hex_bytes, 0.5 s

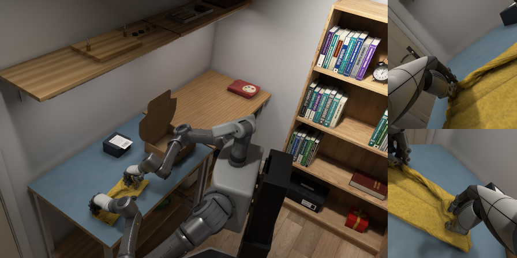R -180 1349 1254, 2 100 -2, -89 3 46, 26, tips 15 29 134, 24 72 136, 6 71 135, -12 72 131. L -322 1352 1097, -36 91 19, 81 41 -43, 0, tips 19 -53 131, 27 -63 137, 6 -58 135, -11 -53 132. Base. Camera 2161, 6 60 80, 99 -10 0

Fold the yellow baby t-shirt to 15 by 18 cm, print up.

8036EC81A8557FD801C03800800800800800800800800800800800800800800800800800800FFF800800800800800800800800800800800800800800800
